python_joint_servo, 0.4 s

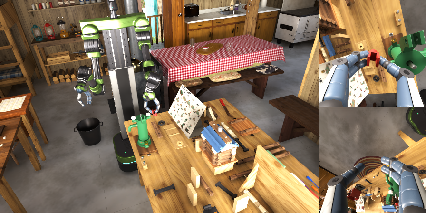R joints 17 13 134 -13 -95 -156, 520 -370 371, 29 1 -96, -69 69 -21, 38, tips 0 -28 146, 12 27 147, -12 27 146. L joints -10 52 62 29 -107 81, 758 74 326, 29 14 -95, -38 -89 -25, 18, tips 0 18 144, 12 -17 145, -12 -18 145. Torso joints 719. Base. Camera 2028 -262 1190, -81 24 -54, 33 94 -7
right.servo_j([0.302, 0.225, 2.346, -0.227, -1.659, -2.727])
right.gripper.move(0.038)
right.move_thumb(0.000, -0.028, 0.146)
right.move_index(0.012, 0.027, 0.147)
right.move_middle(-0.012, 0.027, 0.146)
left.servo_j([-0.180, 0.899, 1.077, 0.501, -1.868, 1.422])
left.gripper.move(0.018)
left.move_thumb(0.000, 0.018, 0.144)
left.move_index(0.012, -0.017, 0.145)
left.move_middle(-0.012, -0.018, 0.145)
torso.move(0.719)
base.move(0.000, 0.000, 0.000)

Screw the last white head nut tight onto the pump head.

right.servo_j([0.301, 0.226, 2.346, -0.229, -1.660, -2.727])
right.move_middle(-0.012, 0.027, 0.147)
left.servo_j([-0.254, 0.944, 1.120, 0.677, -1.809, 2.028])
left.gripper.move(0.004)
left.move_thumb(0.000, -0.005, 0.134)
left.move_index(0.012, 0.004, 0.137)
left.move_middle(-0.012, 0.003, 0.136)
